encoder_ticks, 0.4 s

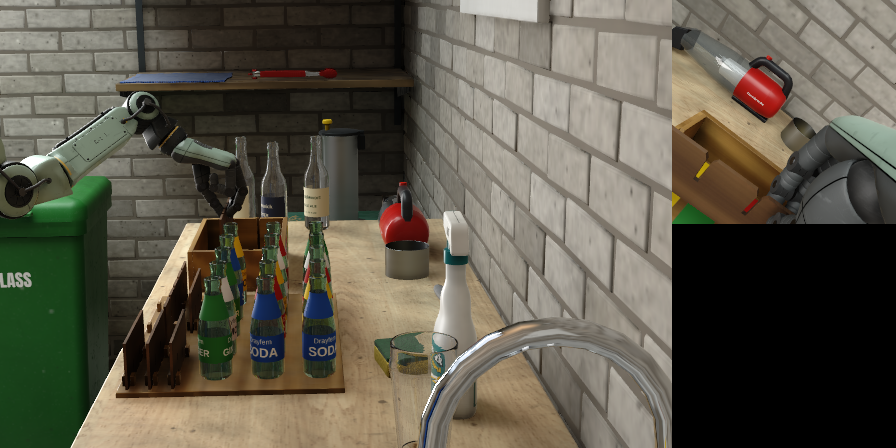R joints 21 25 89 -35 -81 44, 646 -344 1033, 5 -18 -98, 32 -93 19, 0, tips 19 46 148, 31 64 149, 8 64 149, -14 51 67. Torso joints 770. Base. Camera -1303 -1178 1466, 93 29 -22, 29 -96 -1
2292,2333,3061,1648,1126,2552,0,19,46,148,31,64,149,8,64,149,-14,51,67,770,0,0,2048

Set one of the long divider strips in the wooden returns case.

2296,2307,3008,1644,1199,2600,0,22,67,140,28,56,146,7,55,145,-13,51,67,770,0,0,2048
